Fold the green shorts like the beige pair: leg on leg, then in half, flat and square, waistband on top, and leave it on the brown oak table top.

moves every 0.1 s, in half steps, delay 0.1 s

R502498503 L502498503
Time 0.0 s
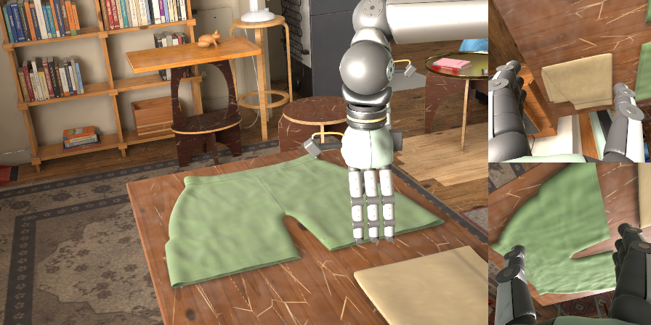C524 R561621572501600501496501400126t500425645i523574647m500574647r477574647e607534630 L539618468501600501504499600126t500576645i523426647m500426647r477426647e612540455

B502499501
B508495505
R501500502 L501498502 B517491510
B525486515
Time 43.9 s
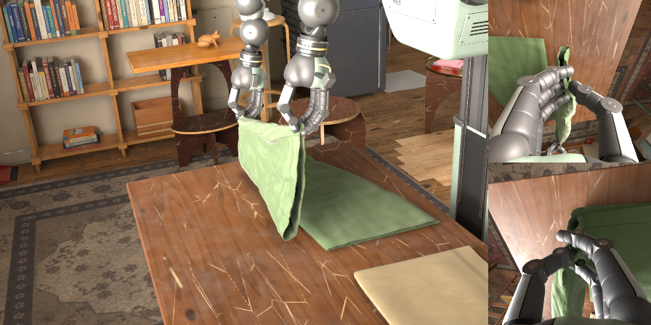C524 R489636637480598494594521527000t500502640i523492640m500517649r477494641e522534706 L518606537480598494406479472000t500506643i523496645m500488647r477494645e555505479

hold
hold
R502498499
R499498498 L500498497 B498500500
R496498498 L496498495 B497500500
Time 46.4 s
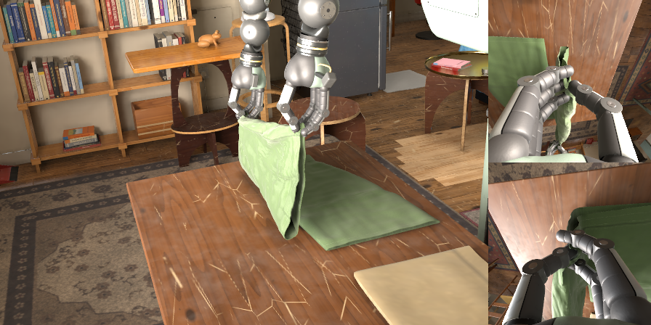C524 R489637637481598494594520527000t500502640i523492640m500517649r477494641e536533700 L518607537480598494406480472000t500506643i523496645m500488647r477494645e575507488

R471496491 L470494489 B483500499
R471498491 L473498490 B483500500
R470496492 L473498490 B483500500
R471496491 L473498490 B484500500
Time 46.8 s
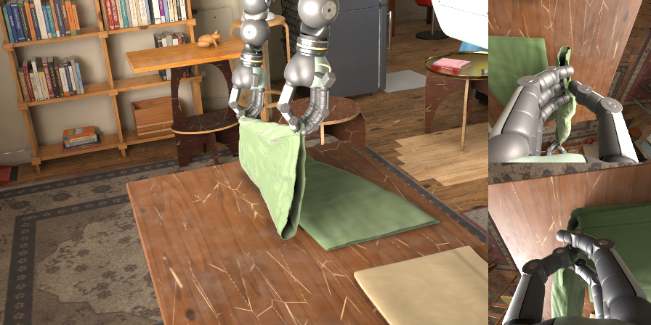C524 R489636638481598494594520527000t500502640i523492640m500517649r477494641e540533697 L518606537480598494406480472000t500506643i523496645m500488647r477494645e581508492

R473498490 L473498490 B484500500
R474498491 L474498491 B485500500
R475498493 L476498490 B485500500
R475498493 L476498490 B486500500
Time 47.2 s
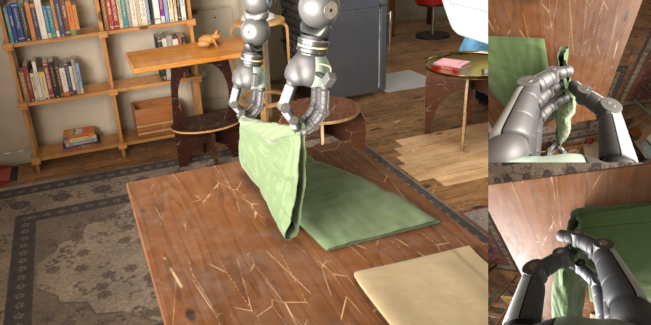C524 R489636638480598494594520527000t500502640i523492640m500517649r477494641e544533695 L518606537480598495406480472000t500506643i523496645m500488647r477494645e585510496

R480496492 L480498492 B487500500
R480496492 L480498492 B487500500
R481498494 L483496493 B488500500
R484498494 L484496494 B489500500
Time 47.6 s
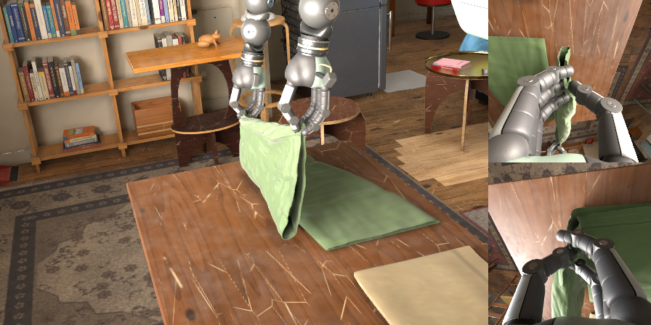C524 R490636638481598494594520527000t500502640i523492640m500517649r477494641e548534693 L519606537480598495406480472000t500506643i523496645m500488647r477494645e589511500

R484496494 L484498494 B491500499
R486496495 L485498493 B492500499
R488498497 L488498494 B492500500
R490498497 L492498496 B493500500
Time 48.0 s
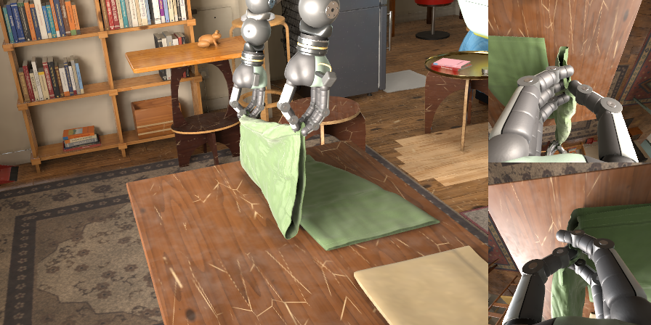C524 R490636638480598494594520527000t500502640i523492640m500517649r477494641e551534691 L518606538480598495406479473000t500506643i523496645m500488647r477494645e592511503

R495496496 L495498496 B495500500
R496498498 L496498495 B496500500
R496500498 L498498497 B497500500
L499498498
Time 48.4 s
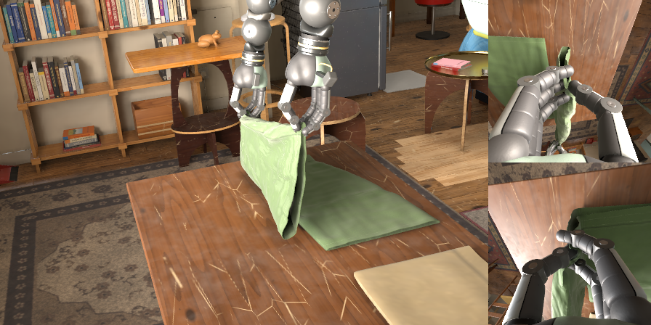C524 R490636638480598494594521527000t500502640i523492640m500517649r477494641e553535690 L519606538480598495406479473000t500506643i523496645m500488647r477494645e593512504

hold
hold
R502496499
hold
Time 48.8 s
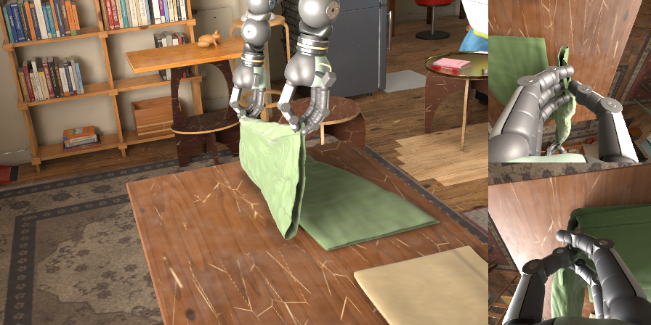C524 R490636638480598494594520527000t500502640i523492640m500517649r477494641e553535690 L518606538480598495406479473000t500506643i523496645m500488647r477494645e593512505

hold
hold
R504498499 L506500501
R511504502500500503500 L517510503501500504500
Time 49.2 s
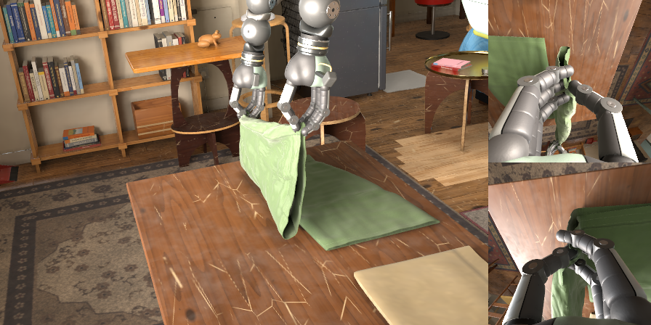C524 R490636638480598494594521527000t500502640i523492640m500517649r477494641e553535689 L519606538480598494406479473000t500506643i523496645m500488647r477494645e593512505

R519510506497500507500 L532522507502500506500
R526514506497500510500 L545530507501498509500
R531516505497500512500 L550536508501498512500
R533520508498500514500 L554540510502498513500
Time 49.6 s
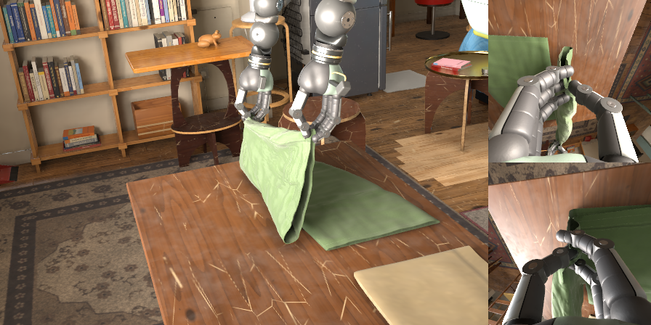C524 R493639639475597493593526527000t500502640i523492640m500517649r477494641e555536694 L525612539475597495408475472000t500506643i523496645m500489647r477494645e596514500

R534524510497500512500 L555544512504500512500
R534524510495500514500 L560548511502500513500
R537526510496500515500 L564552513502498513500
R539526509494500516500 L568554515502498513500e508530480
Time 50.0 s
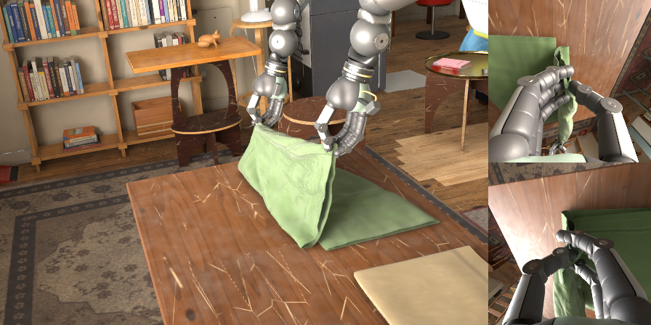C524 R500644641466593490590536526000t500502640i523492640m500517649r477494641e559539703 L537622542465594496411466471000t500507643i523496645m500489647r477494645e600519492

R543530511494500516500 L570556516503498515500e506534484
R543528511496500518500 L570554516503498518500
R543530511496498518500 L572556515503498518500
R541530510494498516500 L571556513502498516500t500494498
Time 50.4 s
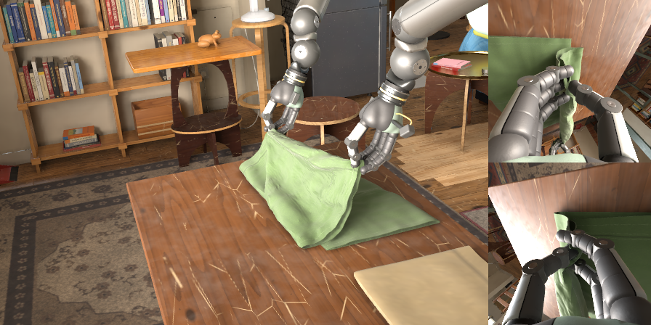C524 R509651643454588487584548525000t500502640i523492640m500517649r477494641e565544711 L551634546455589497416456468000t500507643i523496645m500489647r477494645e601526488

R541530510494500516500 L570558516503498515500e509580481
R541530512494500516500e532536531 L569556517503498515500e518592477
R540528511494500516500e533536528 L567554514502498516500e533600474
R537524510496500515500e528532522 L558548512502500513500i500501500r500502500e535576477
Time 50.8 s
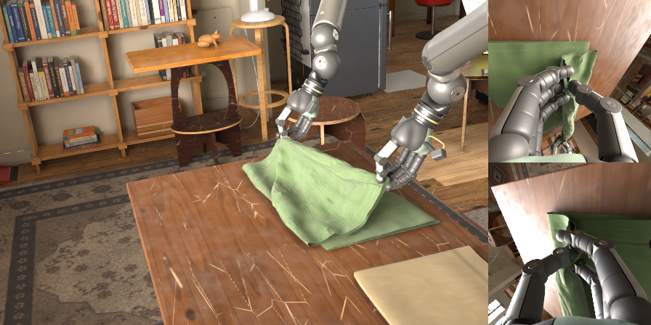C524 R517658645444581483578558523000t500502640i523492640m500517649r477494641e571550718 L566646549445584498422448466000t500506644i523496645m500488647r477494645e603542484

R530518508497500512500e523528515 L551540510501500512500t500494497e517540490
R525516507497500510500e521528512 L543532508501500512500m500509497e489504513
R520516508497500510500e517526510 L536528509501498509500e465488530
R520516508497500510500e515524507 L525520504502500506500r500502499e489508513
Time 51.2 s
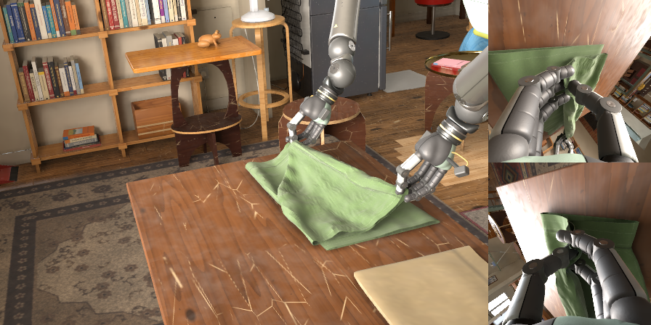C524 R523662647438576482573565521000t500502640i523492640m500517649r477494641e577556722 L577655552438579498427442465000t500506643i523497645m500488647r477495646e606553483

R519514506497500510500e514522505 L512508499501500504500e516522488
R517508503e510518503 Le516514488
Lr500502499
hold
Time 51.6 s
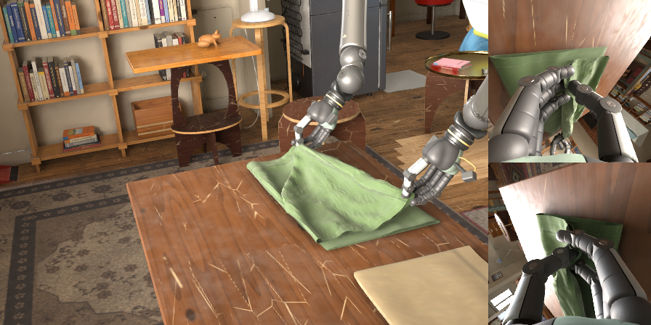C524 R526665648434573481570569520000t500502640i523492640m500517649r477494641e580561723 L579657552437577498428441464000t500506644i523497645m500488648r477495645e606556483

hold
hold
L499498498
hold
hold
